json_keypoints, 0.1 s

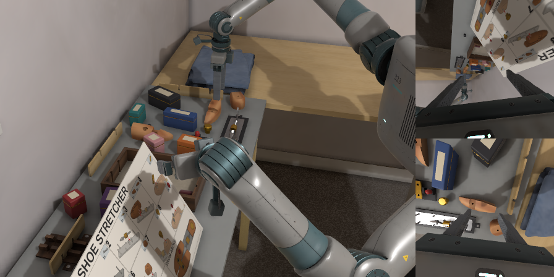R 479 -591 89, 0 0 -100, -39 -92 0, 80. L 698 82 285, 8 -82 -56, 99 12 -2, 128. Base. Camera 840 914 905, -17 -81 -55, -98 20 2
{"right": {"points": [478.7, -590.4, 208.9, 498.5, -544.5, 88.8, 459.0, -636.9, 89.0]}, "left": {"points": [687.6, 181.0, 352.2, 771.3, 91.0, 283.1, 624.4, 73.6, 286.5]}, "base": [0.0, 0.0, 0.000]}

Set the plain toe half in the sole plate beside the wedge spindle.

{"right": {"points": [479.2, -590.7, 197.3, 499.0, -544.8, 77.2, 459.5, -637.1, 77.4]}, "left": {"points": [687.8, 181.0, 352.0, 771.4, 91.0, 282.8, 624.5, 73.5, 286.2]}}
